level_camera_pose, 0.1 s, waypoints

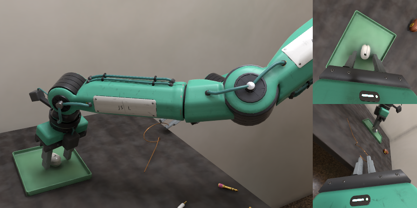R 29 454 971, -78 38 -49, -56 -77 30, 14. L -244 461 774, -28 92 26, 67 0 74, 50. Camera 487, 0 38 93, 100 0 0
R507613493422538451444423530014 L439615443472592526567500574050

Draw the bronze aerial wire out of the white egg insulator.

R513611496422538450443424531014 L441608442471592526567500574050
